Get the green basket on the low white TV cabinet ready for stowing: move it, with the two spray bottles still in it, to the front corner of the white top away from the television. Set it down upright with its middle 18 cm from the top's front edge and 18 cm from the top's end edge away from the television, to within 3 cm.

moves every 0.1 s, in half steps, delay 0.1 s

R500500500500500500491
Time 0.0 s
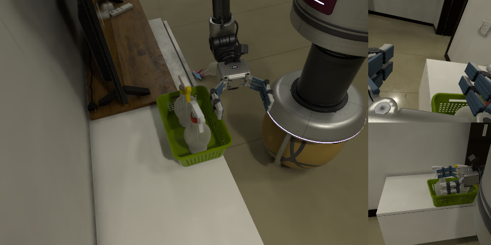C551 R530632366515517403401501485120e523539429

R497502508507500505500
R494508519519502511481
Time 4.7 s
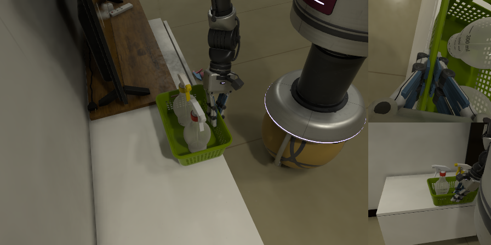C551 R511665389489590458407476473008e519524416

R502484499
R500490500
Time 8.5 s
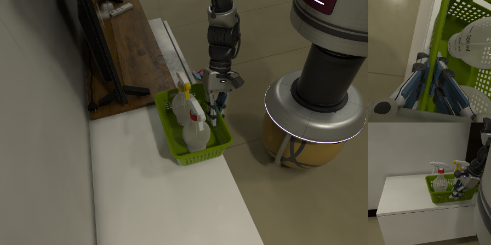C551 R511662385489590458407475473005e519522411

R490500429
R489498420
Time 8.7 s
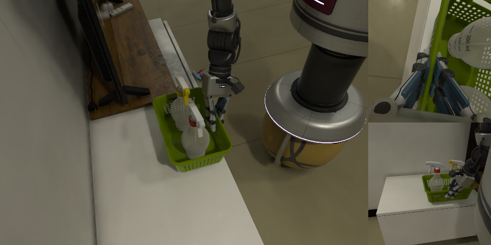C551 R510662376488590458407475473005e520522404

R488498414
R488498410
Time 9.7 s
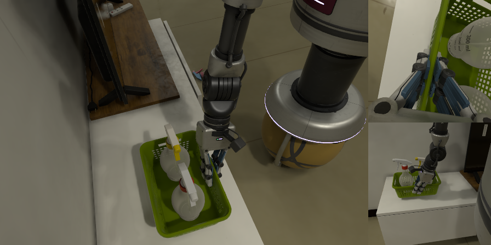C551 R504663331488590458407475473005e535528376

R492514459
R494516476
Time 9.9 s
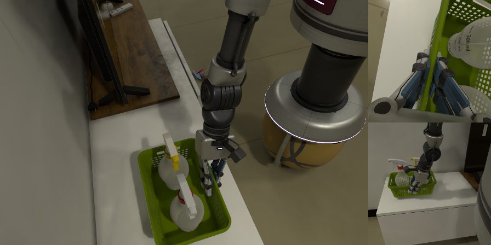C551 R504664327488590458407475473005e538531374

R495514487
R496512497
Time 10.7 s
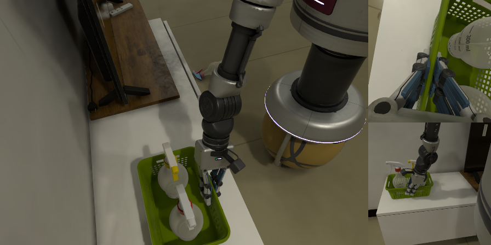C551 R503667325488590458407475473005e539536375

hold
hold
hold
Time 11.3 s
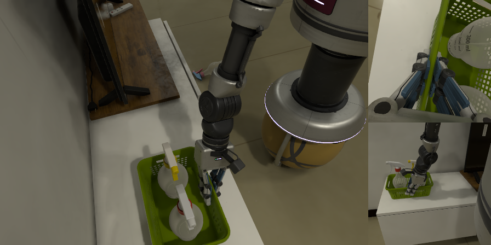C551 R503667325488590458407475473005e539536375

hold
R499500498500500500524
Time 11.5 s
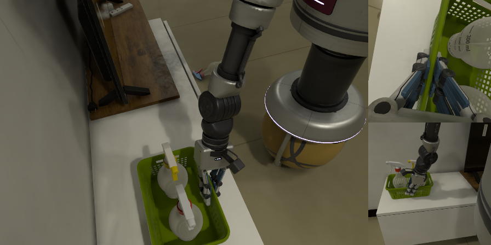C551 R503667325488590458407475473005e539536375

hold
hold
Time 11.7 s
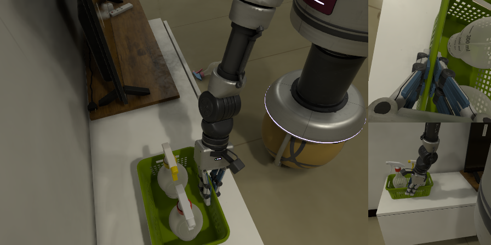C551 R503667325488590458407475473010e539536375

hold
hold
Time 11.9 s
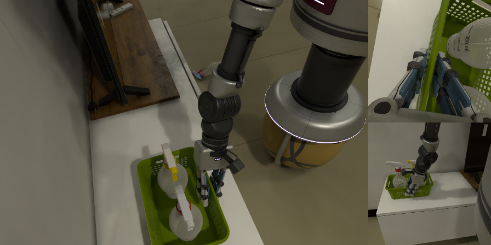C551 R503667325488590458407475473026e539536375

hold
R502484508500500500506
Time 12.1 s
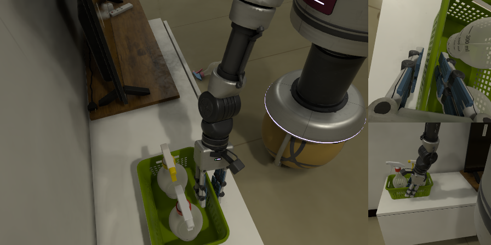C551 R503667325488590458407475473030e539536375

R505454522
R508426534500500500519
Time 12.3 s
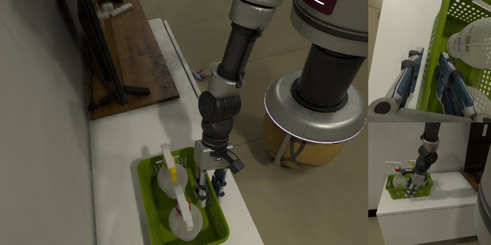C551 R503665326488590458407475473034e537530374

R516412541
R525408548500500500524
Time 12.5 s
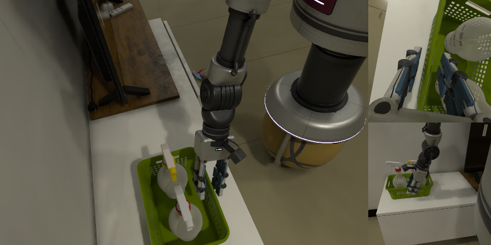C551 R504657330488590457407474473043e534519374

R534410550
R540420547501500497515
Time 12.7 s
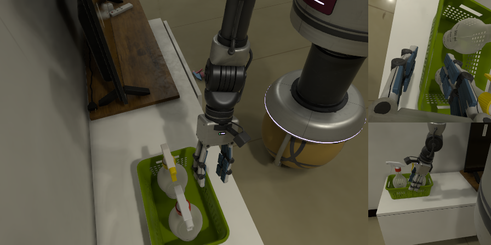C551 R508644336487589457407474474064e532507375

R540428543
R530446532
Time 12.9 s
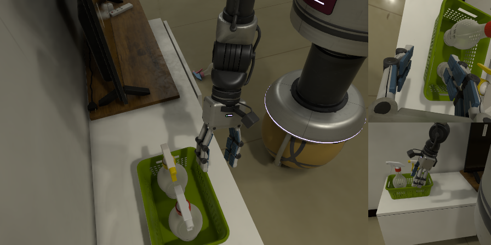C551 R511639340488590458407475474070e531498376

R517474516500498500500
hold
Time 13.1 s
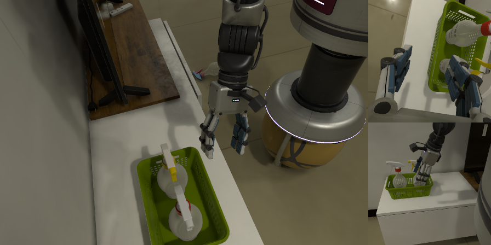C551 R514634343488590458407475474070e531495376

hold
hold
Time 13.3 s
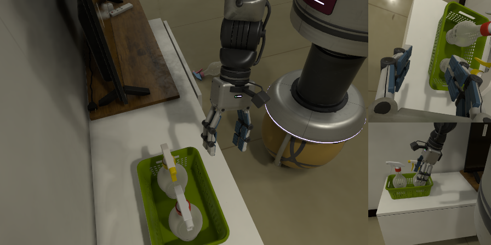C551 R514634343488590457407474473070e531495376

hold
hold
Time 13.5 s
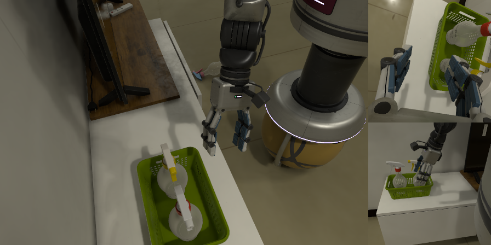C551 R514634343488590457407475473070e531495376

hold
hold
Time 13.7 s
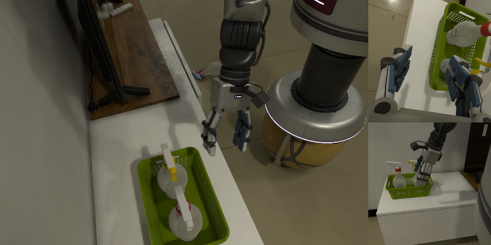C551 R514634343488590457407475473070e531495376

hold
hold
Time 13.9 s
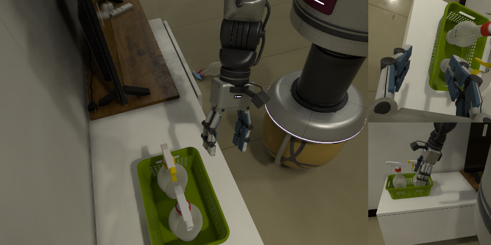C551 R514634343488590457407475473070e531495376

hold
hold
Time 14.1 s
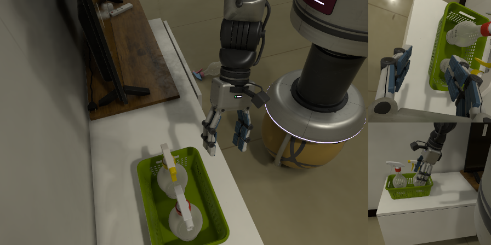C551 R514634343488590457407475473070e531495376

done
